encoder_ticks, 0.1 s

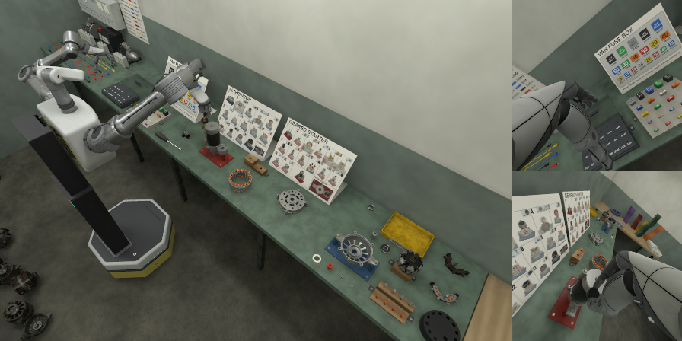R joints 122 59 -119 91 -80 99 -46, 590 -299 270, 0 1 -100, -7 -100 -1, 10, tips 16 32 134, 17 69 135, 7 49 67, -11 47 60. L joints -10 85 43 138 87 -89 42, 432 457 305, 0 0 -100, -100 0 0, 104, tips 9 10 133, 25 -112 135, 6 -113 135, -11 -113 131. Torso joints 703. Base. Camera -172 -1344 1254, 49 43 -76, 67 -74 2
3436,2724,694,3078,1139,3169,1526,10,16,32,134,17,69,135,7,49,67,-11,47,60,1939,3018,2543,3617,3036,1035,2531,104,9,10,133,25,-112,135,6,-113,135,-11,-113,131,703,0,0,2048

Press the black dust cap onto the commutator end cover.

3458,2793,676,3107,1103,3163,1468,0,16,46,130,18,56,131,7,49,67,-11,47,60,1937,3016,2540,3618,3032,1037,2531,104,9,10,133,25,-112,135,6,-113,135,-11,-113,131,705,0,0,2048
